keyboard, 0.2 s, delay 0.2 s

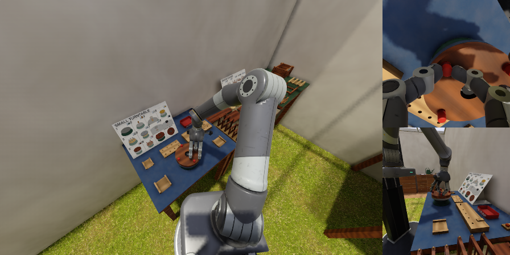R 35 780 504, -1 99 -12, -11 -12 -99, 10, tips 0 -16 175, 30 95 176, 0 16 177, -30 94 176. Base. Camera 1703, 0 75 66, 100 0 0

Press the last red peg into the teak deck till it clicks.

> f3 x10 thumb 0 -21 10 middle 0 31 18
